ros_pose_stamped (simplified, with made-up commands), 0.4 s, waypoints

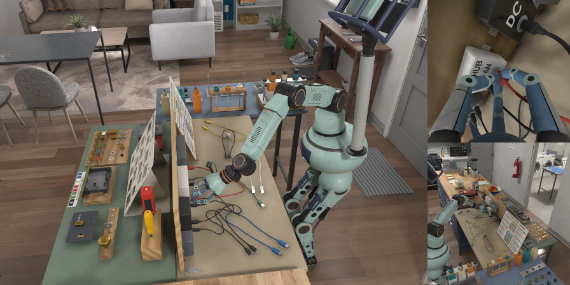R 676 384 940, 79 -3 -61, -61 5 -79, 7, tips 0 -6 144, 14 5 146, -13 6 146. Base. Camera 706 1479 1965, -8 -82 -57, -99 11 -2
pose: {position: {x: 0.6758, y: 0.3840, z: 0.9399}, orientation: {x: -0.615, y: 0.655, z: -0.314, w: 0.307}}
gripper: {position: 0.0072}
thumb: {thumb_x: 0.0000, thumb_y: -0.0060, thumb_z: 0.1436}
index: {index_x: 0.0140, index_y: 0.0049, index_z: 0.1459}
middle: {middle_x: -0.0127, middle_y: 0.0058, middle_z: 0.1461}
base: {forward: 0.0000, left: 0.0000, turn_left: 0.000}

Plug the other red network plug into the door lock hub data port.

pose: {position: {x: 0.6511, y: 0.3835, z: 0.9459}, orientation: {x: -0.614, y: 0.655, z: -0.315, w: 0.308}}
gripper: {position: 0.0187}
thumb: {thumb_x: 0.0000, thumb_y: -0.0170, thumb_z: 0.1468}
index: {index_x: 0.0149, index_y: 0.0097, index_z: 0.1472}
middle: {middle_x: -0.0153, middle_y: 0.0093, middle_z: 0.1470}
base: {forward: -0.0001, left: 0.0000, turn_left: 0.000}
